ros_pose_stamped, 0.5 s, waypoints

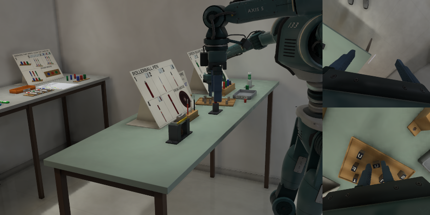R 364 -676 41, 0 0 -100, -87 -49 0, 27. L 419 407 306, 0 0 -100, 0 100 0, 110. Base. Camera 487 1412 543, 9 -96 -27, -100 -8 -4
right_pose: {position: {x: 0.3643, y: -0.6758, z: 0.0409}, orientation: {x: -0.863, y: 0.505, z: 0.002, w: 0.001}}
right_gripper: {position: 0.0268}
left_pose: {position: {x: 0.4189, y: 0.4070, z: 0.3063}, orientation: {x: 0.000, y: 1.000, z: 0.000, w: 0.000}}
left_gripper: {position: 0.1100}
base: {forward: 0.0000, left: 0.0000, turn_left: 0.000}

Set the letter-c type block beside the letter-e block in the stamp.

right_pose: {position: {x: 0.3646, y: -0.6758, z: 0.0283}, orientation: {x: -0.863, y: 0.504, z: 0.002, w: 0.001}}
left_pose: {position: {x: 0.4188, y: 0.4070, z: 0.3063}, orientation: {x: -0.001, y: 1.000, z: 0.000, w: 0.000}}
base: {forward: 0.0000, left: 0.0002, turn_left: 0.000}
